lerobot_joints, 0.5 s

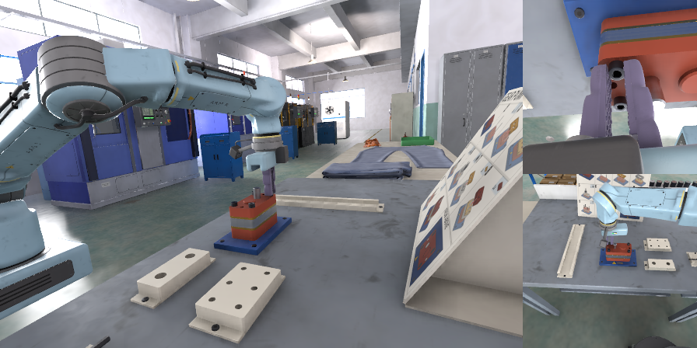R joints -87 -66 -105 78 -93 98 34, 372 -519 94, 0 0 -100, -99 -11 0, 11. Torso joints 500. Camera -171 -785 237, 87 46 -18, 45 -89 -8
{"j1.pos": -87.4, "j2.pos": -66.1, "j3.pos": -105.3, "j4.pos": 77.8, "j5.pos": -92.7, "j6.pos": 97.6, "j7.pos": 34.0, "grip.pos": 15, "t1.pos": 500.3}

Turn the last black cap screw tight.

{"j1.pos": -87.1, "j2.pos": -66.7, "j3.pos": -104.6, "j4.pos": 77.3, "j5.pos": -93.7, "j6.pos": 98.7, "j7.pos": 86.6, "grip.pos": 0, "t1.pos": 500.3}
